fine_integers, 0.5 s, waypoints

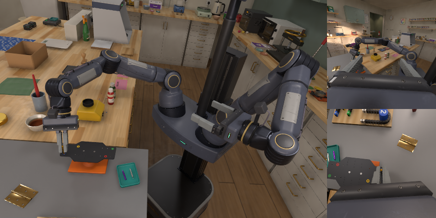R 685 -123 89, 25 43 -87, 86 -51 0, 5. L 358 215 341, 7 -100 -7, -100 -6 -3, 110. Camera 849 453 702, -62 -52 -59, -71 69 14
68539,-12279,8903,-24460,-13903,-6402,502,35836,21490,34134,12968,-12508,12431,11000

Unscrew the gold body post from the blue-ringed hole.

68637,-12352,8848,-19622,-18994,-5340,1504,35810,21514,34135,12955,-12518,12440,11000
